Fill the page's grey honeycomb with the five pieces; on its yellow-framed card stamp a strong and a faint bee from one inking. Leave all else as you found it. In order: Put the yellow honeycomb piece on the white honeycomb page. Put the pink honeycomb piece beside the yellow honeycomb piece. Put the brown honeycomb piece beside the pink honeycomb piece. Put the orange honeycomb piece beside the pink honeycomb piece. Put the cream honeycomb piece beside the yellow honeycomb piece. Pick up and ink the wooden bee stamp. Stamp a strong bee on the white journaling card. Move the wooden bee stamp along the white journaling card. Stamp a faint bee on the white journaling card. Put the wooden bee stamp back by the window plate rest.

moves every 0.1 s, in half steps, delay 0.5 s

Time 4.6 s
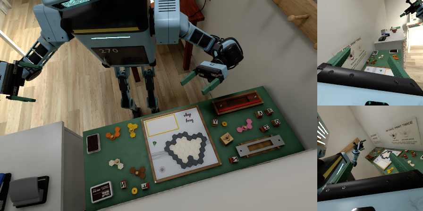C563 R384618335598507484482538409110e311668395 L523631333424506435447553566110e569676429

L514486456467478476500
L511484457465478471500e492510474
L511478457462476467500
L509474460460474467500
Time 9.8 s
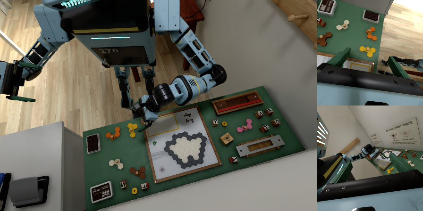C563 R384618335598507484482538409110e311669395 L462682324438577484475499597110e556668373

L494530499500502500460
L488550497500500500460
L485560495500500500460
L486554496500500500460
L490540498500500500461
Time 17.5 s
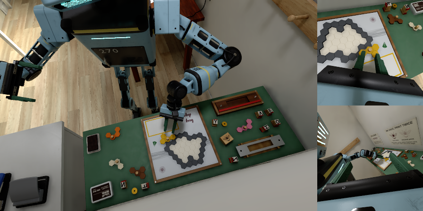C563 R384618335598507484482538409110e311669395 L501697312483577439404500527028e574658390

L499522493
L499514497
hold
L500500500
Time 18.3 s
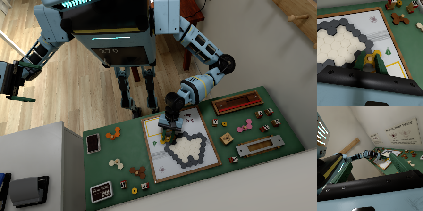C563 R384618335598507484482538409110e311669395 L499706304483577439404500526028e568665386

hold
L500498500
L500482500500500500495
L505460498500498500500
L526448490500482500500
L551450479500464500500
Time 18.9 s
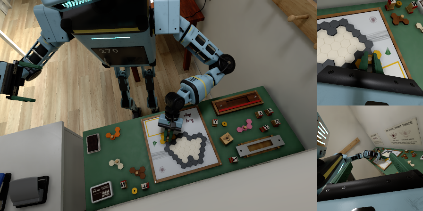C563 R384618335598507484482538409110e311669395 L498706304483577439404500527012e568665386

L570468470500450500500
L582492469501442498500
L586502466501440498500
L588504465498440499500
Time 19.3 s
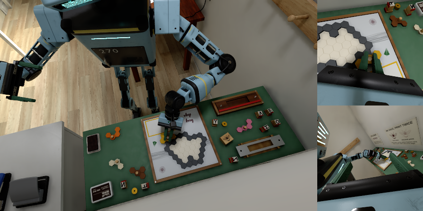C563 R384618335598507484482538409110e311669395 L499702304483577439403500526012e569664386

L583504467498442499500
L577508471501446498500e482504477
L561516477501458498500
L542530486500472500500
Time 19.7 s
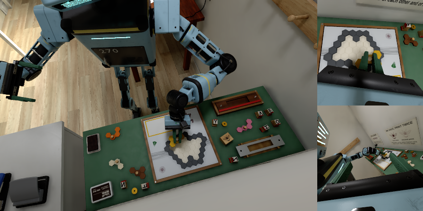C563 R384618335598507484482538409110e311669395 L513695299504578437400500493012e568663384

L520538494500484500500
L508536497
L500524500
hold
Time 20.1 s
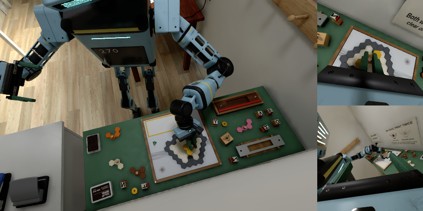C563 R384618335598507484482538409110e311669395 L529696292527578443410499456012e564664380

hold
hold
L501502498500502500500
L502504496498504499500
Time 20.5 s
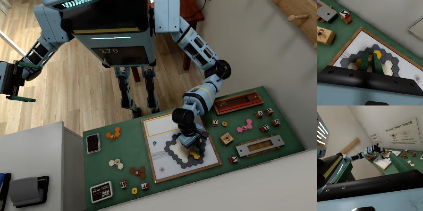C563 R384618335598507484482538409110e311669395 L536703289538578450420500440012e562667379

L501508498
L500508500500502500500
L500508500
L500508500
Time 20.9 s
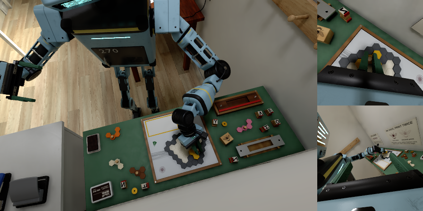C563 R384618335598507484482538409110e311669395 L536705289538578450420500440012e562667379

L500506500
hold
hold
L500502500500500500510
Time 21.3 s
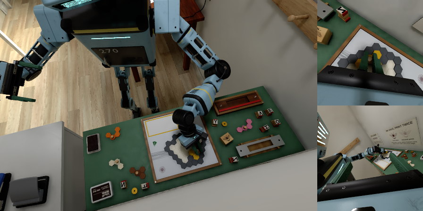C563 R384618335598507484482538409110e311669395 L536706289537577449419500442012e562668379

L500502500500500500507
hold
hold
L500498500
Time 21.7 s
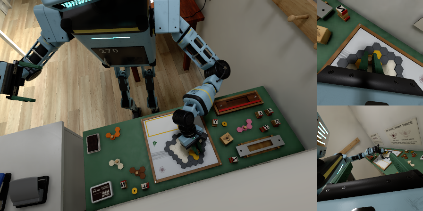C563 R384618335598507484482538409110e311669395 L537707289537577448419500442012e562668380

L500482500
L504460502500500500509
L519438511500504500500
L539432524500510500500
L569452542500518500500
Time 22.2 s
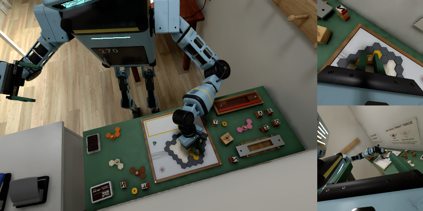C563 R384618335598507484482538409110e311669395 L536707289537577448419500442020e562668380

L593478557500522500500
L603492564500524500500
L603494564500526500500
L601498563500526500500
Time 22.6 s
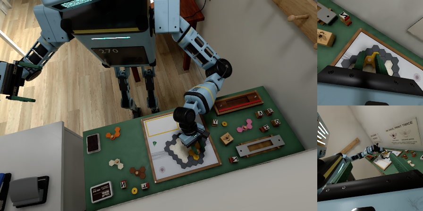C563 R384618335598507484482538409110e311669395 L538700290536577448418500443028e564665380

L601504563497526501500
L601514563499526502500
L598516560500526500500e496396547
L588518553500522500500
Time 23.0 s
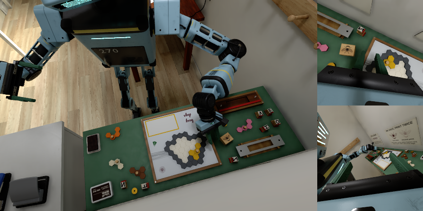C563 R384618335598507484482538409110e311669395 L556693301528577443410500455028e580650399

L575520547499518502500
L560520538499516502500
L540512523498510499500
L530506516499506497500
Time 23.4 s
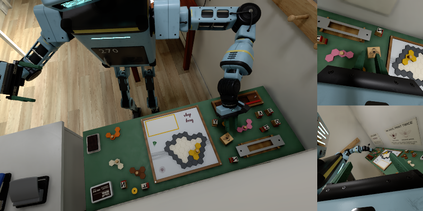C563 R384618335598507484482538409110e311669395 L578694315517577438403500474028e587621417

L521504512500504500500
L512504508
L502502501499502502500
L500500500
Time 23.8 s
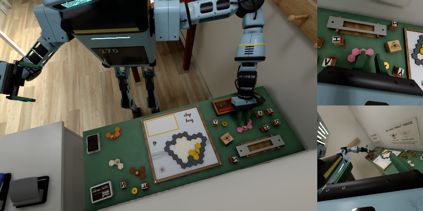C563 R384618335598507484482538409110e311669395 L593698324508577436401499487028e585607420

hold
L499502497
L500508489
L500514480
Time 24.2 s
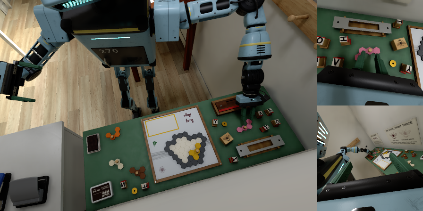C563 R384618335598507484482538409110e311669395 L599699327506576435400500491028e585607421

L499522469
L501524463
L500526471
L501524483
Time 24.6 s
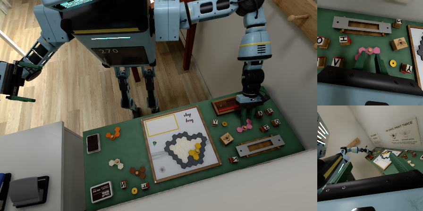C563 R384618335598507484482538409110e311669395 L599699327505576435400500492028e585608421

L500524489
L501520494
L501512498
hold
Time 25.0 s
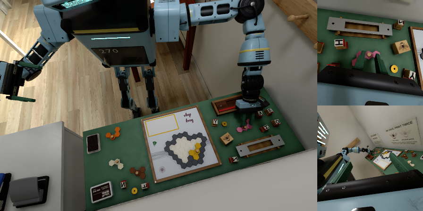C563 R384618335598507484482538409110e311669395 L599704321505576435400499492028e586615418

L500500500
hold
hold
hold
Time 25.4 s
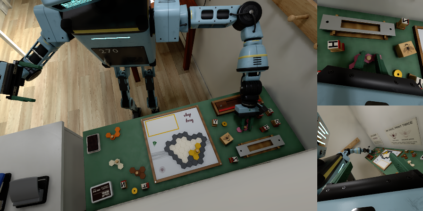C563 R384618335598507484482538409110e311669395 L599709318505576435400499492028e587622416

L503500499500500500480
hold
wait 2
L500496500
L500478500500500500495
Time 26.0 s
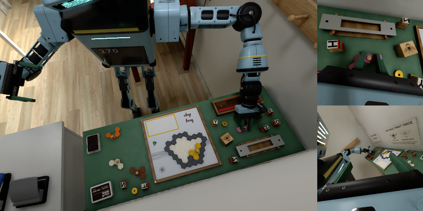C563 R384618335598507484482538409110e311669395 L599709318505576435400500492028e587622416

L496458498
L483438494500496500500e495446502
L468434488500490500500
L455456484503484499500
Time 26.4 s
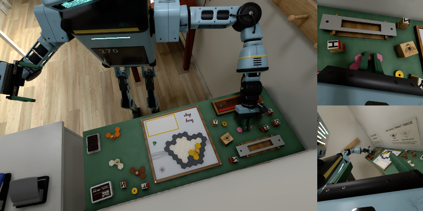C563 R384618335598507484482538409110e311669395 L599709318505576435400500492012e587622416

L448486479502480501500
L447498476500480500500
L444500474498478499500
L427502467498472499500
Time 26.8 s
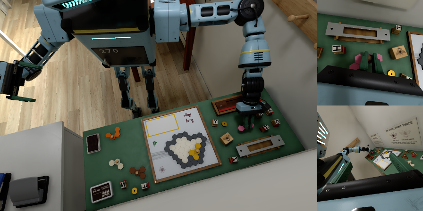C563 R384617335598507484482538409110e311669395 L597699317507576435401500489012e586616417

L407502458500466500500
L399502456500462500500
L397502456500462500500e447652414
L397502456499462497500e429628395
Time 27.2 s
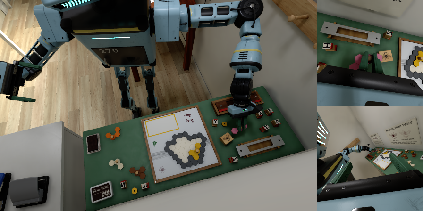C563 R384618335598507484482538409110e311669395 L586695313516576437403500476012e586617416

L394502454501460498500e412604383
L391506455502460501500e407564376
L391502455500460500500e412516374
L396504457501462498500e416490381
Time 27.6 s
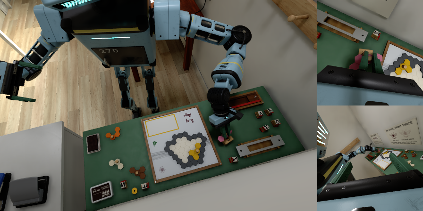C563 R384618335598507484482538409110e311669395 L567695305531576443412499452012e584645408

L404504461501464498500e416480394
L428514470500472500500e431480425
L452528480500482500500e452488456
L478538490499492502500e479492479
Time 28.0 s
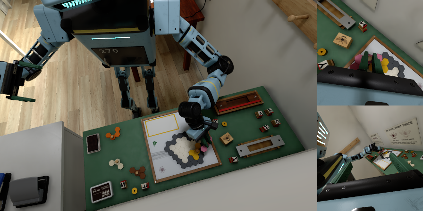C563 R384617335598507484482538409110e311669395 L544696295546576455430499428012e566666384

L493540497e495494491
L500526500e503496499
hold
hold
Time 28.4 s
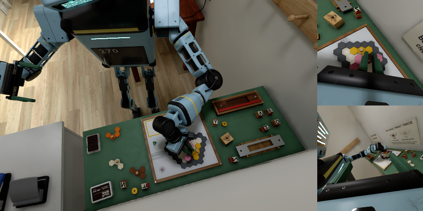C563 R384618335598507484482538409110e311669395 L525698287556576467449500414012e549663362

hold
L501504503
L500508504500498500500e502492496
L498508504e502488495
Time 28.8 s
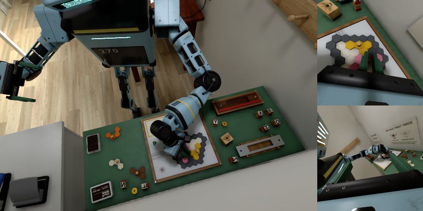C563 R384617335598507484482538409110e311669395 L523704286557576468451500413012e546662360

L500506500e502490496
L500508500e502492496
L500508500e502492496
hold
L502504501
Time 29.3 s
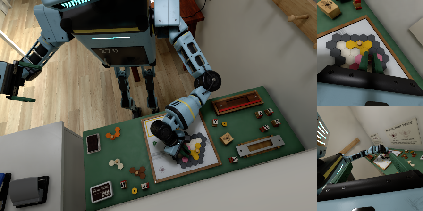C563 R384618335598507484482538409110e311669395 L523705287557576468451500413012e546661360

hold
hold
L500500500
hold
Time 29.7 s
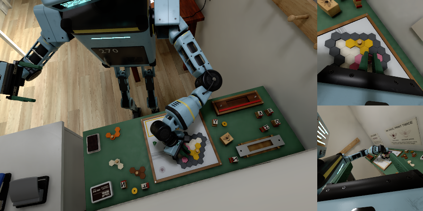C563 R384618335598507484482538409110e311669395 L523707287557576468451500413013e547659359

hold
hold
L500500500500500500510
L500500500500500500507
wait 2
L500494500
L502476501e506476492
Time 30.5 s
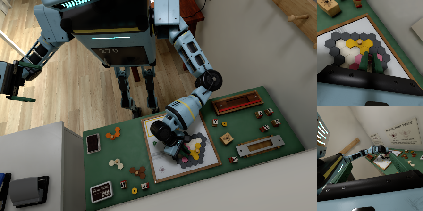C563 R384618335598507484482538409110e311669395 L523707287557576468452500413012e547659359

L492456499500504500508e509454484
L468436492500512500500e503436475
L438438487500522500500e487430466
L405460481500534500500e467442461
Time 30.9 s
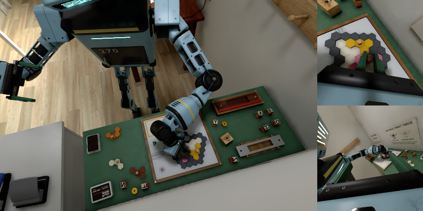C563 R384618335598507484482538409110e311669395 L523707287557576468451500413019e547659359

L384486476501542498500e452472465
L376496473501546498500
L376502473500546500500
L376510473499546502500
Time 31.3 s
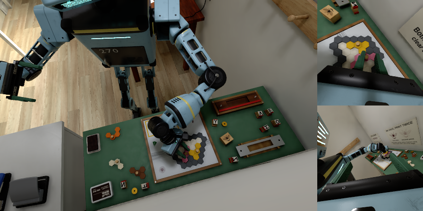C563 R384618335598507484482538409110e311669395 L518696286555576464446499416027e548651356

L380518474500544500500
L384524476500542500500
L400526479499538502500e448506485
L426522484499528502500
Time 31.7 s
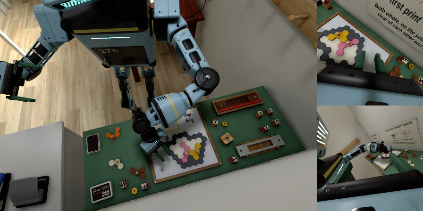C563 R384618335598507484482538409110e311669395 L494693281542575449423500437027e539643348

L456514491499518502500
L479508497
L496502498500502500500
hold
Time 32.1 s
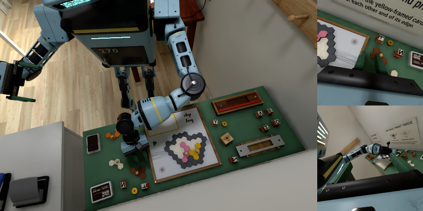C563 R384618335598507484482538409110e311669395 L468697276524575439407500464027e525645344

L500500500
L502502496
L504508486
L506514476
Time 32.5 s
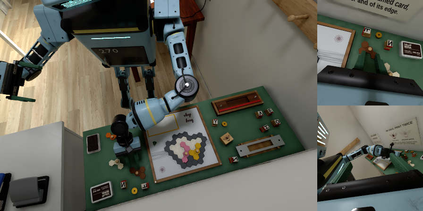C563 R384618335598507484482538409110e311669395 L460699274516575436403500475027e520646342

L509520467
L510524463
L508526473
L506524483
L502522490
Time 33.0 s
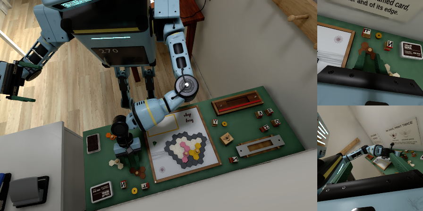C563 R384618335598507484482538409110e311669395 L460700273517575436403500475027e519646342

L501520494
hold
hold
hold
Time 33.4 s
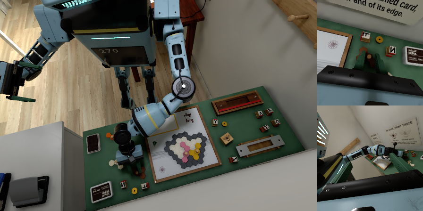C563 R384618335598507484482538409110e311669395 L462705266517576437403500475027e516648342

L502500501500500500481
hold
L500500500
hold
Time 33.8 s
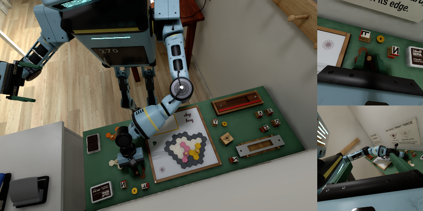C563 R384618335598507484482538409110e311669395 L462709264517575436403500475027e515650343

L500494500
L500478500500500500495
L504456502
L515436507500502500500
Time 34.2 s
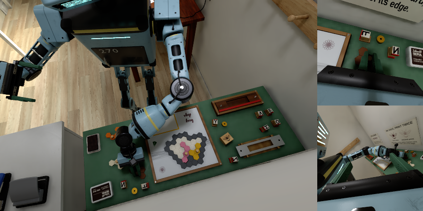C563 R384618335598507484482538409110e311669395 L462709264516575436403500475012e515650343

L534434517500508500500
L566460534500514500500
L591488546500518500500e621482539
L603504553500522500500e627484553
L601504552502522501500
